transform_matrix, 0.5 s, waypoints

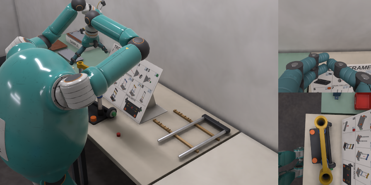R 327 200 1074, 2 32 -95, 100 5 4, 126, tips 0 -99 129, 12 98 131, -12 98 132. L 558 320 1152, 77 -9 -63, -11 -99 1, 0, tips 0 12 143, 12 0 145, -12 0 145. Base. Camera -466 -1174 1823, 54 67 -52, 78 -63 -1
right matrix: -0.063 0.998 0.019 0.327 0.947 0.054 0.318 0.200 0.316 0.038 -0.948 1.074; gripper: 0.126; thumb: 0.000 -0.099 0.129; index: 0.012 0.098 0.131; middle: -0.012 0.098 0.132
left matrix: 0.631 -0.111 0.768 0.558 -0.064 -0.994 -0.090 0.320 0.773 0.008 -0.634 1.152; gripper: 0.000; thumb: 0.000 0.012 0.143; index: 0.012 0.000 0.145; middle: -0.012 0.000 0.145
base: 0.000 0.000 0.000

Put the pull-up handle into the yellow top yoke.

right matrix: 0.250 0.966 0.058 0.370 0.928 -0.256 0.269 0.106 0.275 -0.013 -0.961 1.045; thumb: 0.000 -0.099 0.128; index: 0.012 0.099 0.131; middle: -0.012 0.099 0.131
left matrix: 0.631 -0.111 0.768 0.558 -0.065 -0.994 -0.090 0.319 0.773 0.007 -0.634 1.152; thumb: 0.000 0.013 0.144; index: 0.012 -0.001 0.145; middle: -0.012 -0.001 0.145
base: 0.000 0.000 -0.001
